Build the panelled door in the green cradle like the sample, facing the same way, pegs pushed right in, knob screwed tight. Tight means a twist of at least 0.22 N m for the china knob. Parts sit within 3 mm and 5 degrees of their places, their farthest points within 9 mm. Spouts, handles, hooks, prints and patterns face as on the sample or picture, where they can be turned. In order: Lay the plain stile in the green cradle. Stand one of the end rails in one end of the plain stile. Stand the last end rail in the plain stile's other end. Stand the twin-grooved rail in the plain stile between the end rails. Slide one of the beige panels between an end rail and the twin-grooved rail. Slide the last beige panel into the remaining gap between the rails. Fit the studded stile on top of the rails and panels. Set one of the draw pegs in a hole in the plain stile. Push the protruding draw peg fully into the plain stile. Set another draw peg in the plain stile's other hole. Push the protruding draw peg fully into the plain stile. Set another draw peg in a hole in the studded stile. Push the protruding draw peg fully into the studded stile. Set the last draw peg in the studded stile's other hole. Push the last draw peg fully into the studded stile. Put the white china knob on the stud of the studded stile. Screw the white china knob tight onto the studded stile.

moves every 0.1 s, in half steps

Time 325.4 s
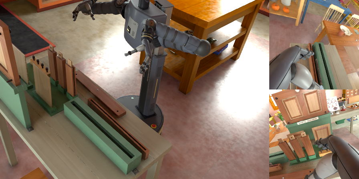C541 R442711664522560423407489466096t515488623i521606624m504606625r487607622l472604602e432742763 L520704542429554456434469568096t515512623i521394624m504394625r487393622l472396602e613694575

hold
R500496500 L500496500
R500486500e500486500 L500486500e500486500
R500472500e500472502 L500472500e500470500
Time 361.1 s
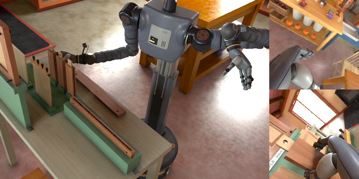C541 R403751600428500430430500572058t515509625i524582626m506582625r490540566l479539559e522757656 L623669475461554426408469525096t515512623i521394624m504394625r487393622l472396602e686659549

Rt503536492i499482497m500485496r500500497l500500497
Rt504546486i498477496m500479494
Ri498477496r500500497l501501497
Rt504546485i498475495m499477494r500500497
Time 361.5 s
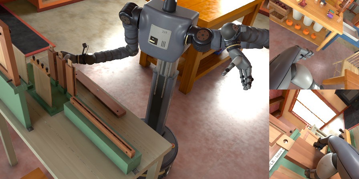C541 R403751600428500430430500572053t515513624i524581625m507581625r490540562l479540556e522757656 L623669475461554426408469525096t515512623i521394624m504394625r487393622l472396602e686659549

Rr500500497l501501498
Rr500500497l500500498
hold
R500498500r500501497l500500498
R500492500
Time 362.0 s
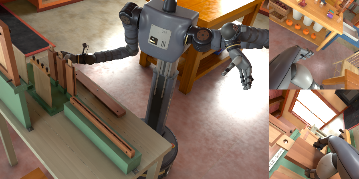C541 R403751600428500430430500572053t515513624i524581625m506581625r490540559l479540553e522757656 L623669475461554426408469525096t515512623i521394624m504394625r487393622l472396602e686659549

R500486500
R500474500i498475495r499501499l500501499
R500466500e482494523
R500460500500500502500e478492526
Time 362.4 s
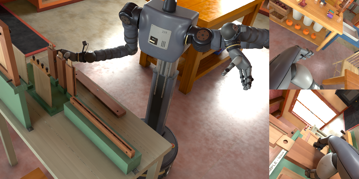C541 R403747600428500430430500572053t514513624i524581625m506581625r490541557l478541551e520756659 L623669475461554426408469525096t515512623i521394624m504394625r487393622l472396602e686659549

R500458500502500502500r500501499l500501499
R496454498506498504500
R490450499511498507500
R486444499517498513500e456488529
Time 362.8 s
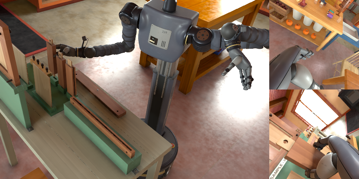C541 R402737599429501430430495571053t514513624i524581625m506581625r490542556l478542551e514755664 L623669475461554426408469525096t515512623i521394624m504394625r487393622l472396602e686659549

R484442497523496516500
R485442493528494520500
R489440489530494520500
R495442484530494522500e450474530
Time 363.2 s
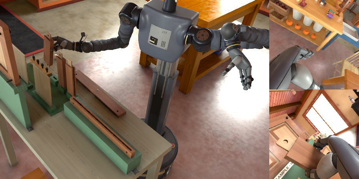C541 R400727598431505428429476567053t514513624i524581625m506581625r490542556l478542551e504751671 L623669475461554426408469525096t515512623i521394624m504394625r487393622l472396602e686659549

R498444480528494522500e452472530
R504448478528494522500
R508450475528494522500
R512452471528494524500
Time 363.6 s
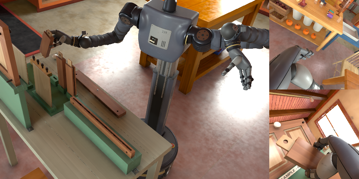C541 R400715594433510427432452556053t514513624i524581625m506581625r490542556l478542551e494745676 L623669475461554426408469525096t515512623i521394624m504394625r487393622l472396602e686659549

R516454469528494524500e459474517
R519458466528494524500e461472519
R523462464528494524500e463474515
R525466464526492524500t506546484r500501500e467478511
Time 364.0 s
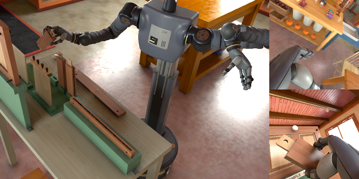C541 R404705586434514426442428539053t514513624i524581625m506581625r490542556l478542551e486740679 L623669475461554426408469525096t515512623i521394624m504394625r487393622l472396602e686659549

R527470462526492526500e467478509
R527472462526494526500e468476506
R529474462524494526500e468476504
R531478462524492526500
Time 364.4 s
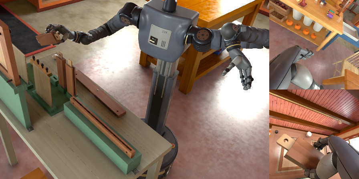C541 R410700578435515426456413521053t516513624i524581625m506580625r490543556l478542551e479735681 L623669475461554426408469525096t515512623i521394624m504394625r487393622l472396602e686659549

R531482460524492526500
R533484459524494528500
R533486461524494528500e466476501
R533490461524494528500e464472501
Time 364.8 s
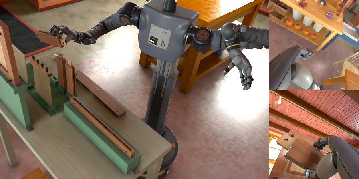C541 R417696569435516425474404503053t517513624i524581625m506580625r490543556l478542551e473731681 L623669475461554426408469525096t515512623i521394624m504394625r487393622l472396602e686659549

R533494461524494528500e466472499
R533496463522494528500e467476494
R531498464522494528500t502546484e467476494
R531502464522494528500e467474492
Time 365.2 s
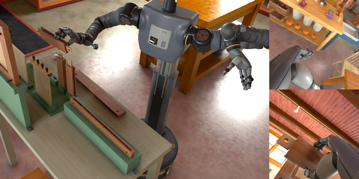C541 R423696561435515426494401485053t517512624i524581625m506580625r490543556l478542551e465725680 L623669475461554426408469525096t515512623i521394624m504394625r487393622l472396602e686659549

R531504464522494528500
R529508466522496528500
R530510468522496530500
R530512468522496530500e467470488
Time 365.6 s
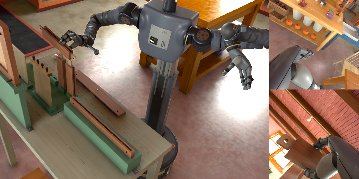C541 R429697555434514426513405471053t516512624i524581625m506580625r490543556l478542551e459720677 L623669475461554426408469525096t515512623i521394624m504394625r487393622l472396602e686659549

R528516468522496528500e467468486
R526518470522496528500e469470484
R526520470522496530500
R526522472522498530500
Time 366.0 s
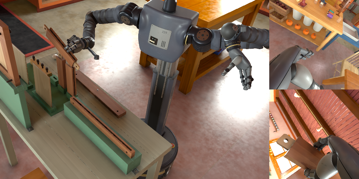C541 R435701547434511426536418455053t516512624i524581625m506580625r490543556l478542551e452715674 L623669475461554426408469525096t515512623i521394624m504394625r487393622l472396602e686659549

R524526474522498530500
R522530474522498528500t501546485
R520530474522498528500
R520532476520498529500
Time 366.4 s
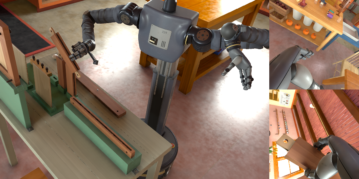C541 R440707541432508427552436444053t515512624i524581625m506580625r490543556l478542551e449713670 L623669475461554426408469525096t515512623i521394624m504394625r487393622l472396602e686659549

R520536478522498530500
R517540481522500530500
R515542483522500530500
R515544483522500528500
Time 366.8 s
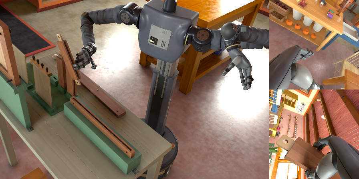C541 R444715537431504428564459435053t514513624i524581625m506581625r490543556l478542551e447713666 L623669475461555426408469525096t515512623i521394624m504394625r487393622l472396602e686659549

R513546485522500528500
R511550485522502528500
R509554487522502528500
R507554489520502527500
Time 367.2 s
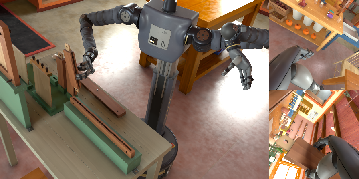C541 R446725534429502429569481430053t514513624i524581625m506581625r490543556l478542551e445715662 L623669475461555426408469525096t515512623i521394624m504394625r487393622l472396602e686659549

R506552494518500521500
R504544496513500515500
R502536498507500510500
R500526500t505546485m499477493
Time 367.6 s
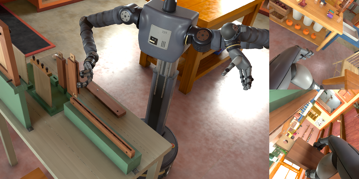C541 R447735533429500430570499429053t514513624i524581625m506581625r490543556l478542551e446718660 L623669475461555426408469525096t515512623i521394624m504394625r487393622l472396602e686659549

R500516500502500500500
R500506500e496496496
hold
hold
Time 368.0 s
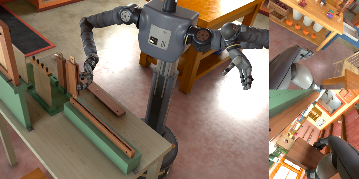C541 R447738533429500430570500429053t515513624i524581625m506581625r490543556l478542551e446718659 L623669475461554426408469525096t515512623i521394624m504394625r487393622l472396602e686659549

hold
R500502502
R498506500
R496508498
R496508498
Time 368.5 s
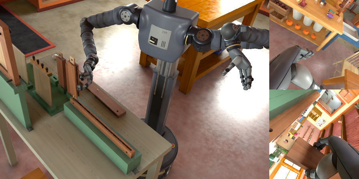C541 R447739533429500430570500429053t515513624i524581625m506581625r490543556l478542551e446719659 L623669475461554426408469525096t515512623i521394624m504394625r487393622l472396602e686659549

R498510500
R500512500
R500510500
R500508500
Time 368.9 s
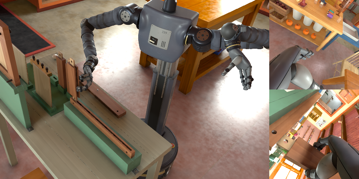C541 R446742532429500430570500429053t515513624i524581625m506581625r490543556l478542551e447721660 L623669475461555426408469525096t515512623i521394624m504394625r487393622l472396602e686659549

R500506500
R500506502
R500506502
R500506500
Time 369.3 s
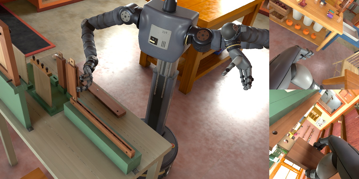C541 R446742533429499430570500429053t514513624i524581625m506581625r490543556l478542551e448722660 L623669475461554426408469525096t515512623i521394624m504394625r487393622l472396602e686659549

hold
hold
R498506502500500500500
R498506504498498500500t505543486i498477496m500479493
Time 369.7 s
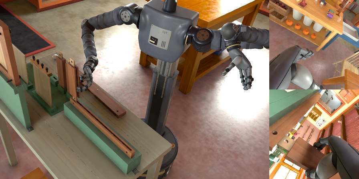C541 R446742532429499430570500429053t514513624i524581625m506581625r490543556l478542551e448722660 L623669475461554426408469525096t515512623i521394624m504394625r487393622l472396602e686659549

R498508506498498500500t505542488i498478497m500480494
R500514504498498500500t505541488
R498520502t505540488
R498526500t505540489i499479496
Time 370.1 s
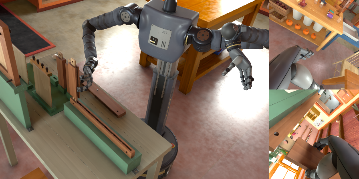C541 R446743533430497429571498430053t514513624i523581626m506581625r490543556l478542551e450724661 L623669475461554426408469525096t515512623i521394624m504394625r487393622l472396602e686659549

R498528500
R500530500
R500532502
R500532502
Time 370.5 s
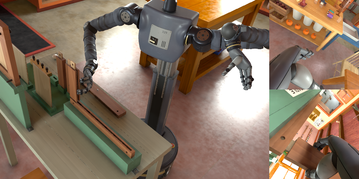C541 R446747533430497429571498430053t514512624i524581625m506581625r490543556l478542551e452726661 L623669475461554426408469525096t515512623i521394624m504394625r487393622l472396602e686659549

R498532500t506539489i499480497m499481494
R498532500
R498530502
R498528502
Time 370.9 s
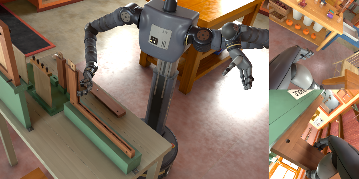C541 R446750533430496429571498430053t512512624i523581625m504581625r490543556l478542551e453728660 L624669475461554426408469525096t515512623i521394624m504394625r487393622l472396602e686659549

R498520500t506539490m502482496
R500512500
R500506502
R498502502
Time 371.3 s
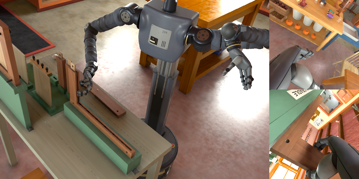C541 R446750533430497429571497430053t512512624i523581625m505581625r490543556l478542551e453728660 L623669475461554426408469525096t515512623i521394624m504394625r487393622l472396602e686659549

R498502500
hold
hold
hold
R498500500500500500500
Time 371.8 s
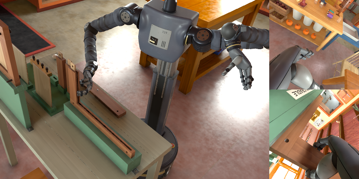C541 R446750533430497429571498430053t513512624i524581625m506581625r490543556l478542551e452728660 L623669475461554426408469525096t515512623i521394624m504394625r487393622l472396602e686659549

hold
hold
hold
R500500500
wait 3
Rt503537491i498481497
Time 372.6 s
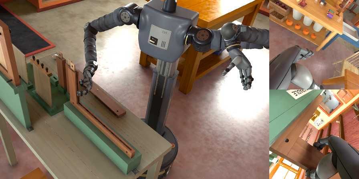C541 R446750533430497429571498430054t514512624i525581625m507581625r490543556l478542551e452727661 L623669475461554426408469525096t515512623i521394624m504394625r487393622l472396602e686659549

Rt501518497i499491499m499491498
Rt500499500i500501500m500500501
Rt500499500i500502500m500502500
Rt500498500i500503500m500503500
Rt500498500i500503500m500504500
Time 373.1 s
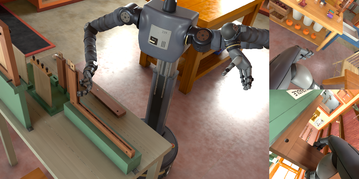C541 R446750533430497429571498430060t513509624i525584625m506584625r490543556l478542551e452727660 L623669475461554426408469525096t515512623i521394624m504394625r487393622l472396602e686659549

Rt501491500i500508500m500508500r500499502l500499502
Rt501487500i499513500m500513500r500497504l500499503
Rt501491500i499508500m500509500r500498506l501498506
Rt501497500m500503500r500499503l500499504
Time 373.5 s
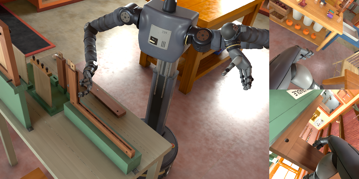C541 R446750533430497429571498430083t514497624i524595626m506595626r490540561l478540555e452727660 L623669475461554426408469525096t515512623i521394624m504394625r487393622l472396602e686659549

Rt501501500r500500502l500500502
Rr500500502l500500502
Rt500501500
Rr500500502
Rr500500502l501500501
R502502504r500500502
R507504508r500500502l500500501
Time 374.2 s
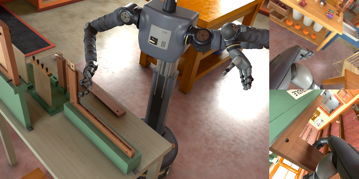C541 R446750533430497429571498430081t515499624i524594626m506594626r490540565l479540558e452727661 L623669475461554426408469525096t515512623i521394624m504394625r487393622l472396602e686659549

R513504515502500500500l500499501
R522502522
R528500528500500500500
R530498530498500500500
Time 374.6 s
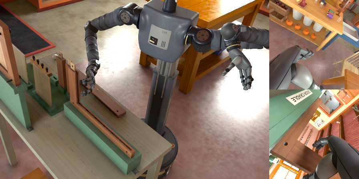C541 R450750537430498429571498430081t515499624i524594626m506594626r490540566l478539559e453726664 L623669475461554426408469525096t515512623i521394624m504394625r487393622l472396602e686659549

R528498526
R522498520
R513500513
hold
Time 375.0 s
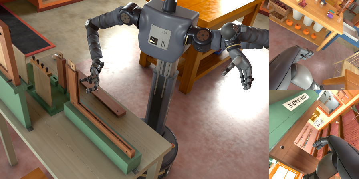C541 R455750542430497429571498430081t515499624i524594626m506594626r490540566l478539559e454724667 L623669475461554426408469525096t515512623i521394624m504394625r487393622l472396602e686659549

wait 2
Ri500501500
Rt500497500i499504500m500502500r500500504l501500502
Rt500493500i498508500m499506500r499503529l502496514
Rt500491499i498509499m498510500r497530552l499512540
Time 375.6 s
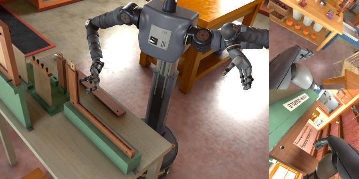C541 R455750542430497429571498430088t515495624i523600626m506597626r490539575l480537564e454724667 L623669475461554426408469525096t515512623i521394624m504394625r487393622l472396602e686659549

Rt500493499i498506499m498510500r497555548l493546545
Rt500496499i499503499r498555525l492566525
Rr500538503l495548503
Rr500518498l499523493
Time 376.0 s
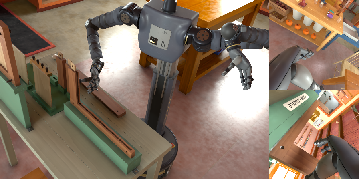C541 R455750542430497429571498430096t515488623i521605625m504606626r487594624l472591608e454724667 L623669475461554426408469525096t515512623i521394624m504394625r487393622l472396602e686659549

Ri500499500m500499499r500506498l500503499
R500494500500500496500t500509501i500491501m500491499r500491499l500493503
R502484502501498490500t500511501i500487501m500488500r500489500l500494503
R504470504505496484500t500514500i500487500m500488500r500488500l500493503
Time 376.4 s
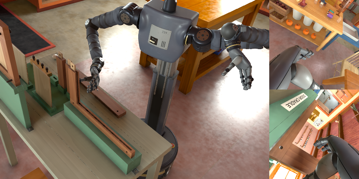C541 R455749542430500428571496430087t515496624i521596625m504598625r487596622l472595607e453723667 L623669475461554426408469525096t515512623i521394624m504394625r487393622l472396602e686659549

R506458506506494475500t500512500i500488500m500488500r500488500l500490502
R508450505506492469500t500513500i500488500m500488500r500488500l500489502
R510446505508492467500t500507500i500494500m500489500r500495500
R508444505509492465500t500505500i500496500m500495500r500496500
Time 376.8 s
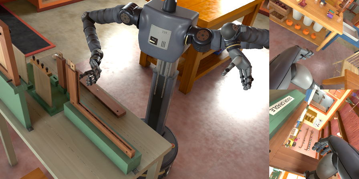C541 R457740543436518425573484433058t515510624i521582625m504583625r487583622l472584609e447711668 L623669475461554426408469525096t515512623i521394624m504394625r487393622l472396602e686659549

R508446503509494465500t500504500i500498500m499500500
R506450502511496465500t501514499i500492499m500498499
R504452502511498465500t500504500i500498500m500498500
R504454504513498465500t500497500i500502500m500499500
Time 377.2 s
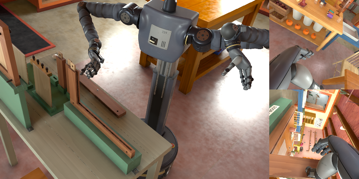C541 R459731544444536425570473434046t515519624i521577625m504581625r487581622l472584609e441694668 L623669475461554426408469525096t515512623i521394624m504394625r487393622l472396602e686659549

R502458504513500465500
R500460504513504465500i500502500
R498464504513506465500
R494468504516506467500
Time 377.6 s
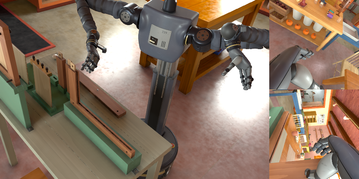C541 R460723545456557431561462430053t515513624i521581625m504581625r487581622l472584609e439680667 L623669475461554426408469525096t515512623i521394624m504394625r487393622l472396602e686659549

R492472505516508467500
R490476507514512467500
R489478509514512467500
R487480509514514467500
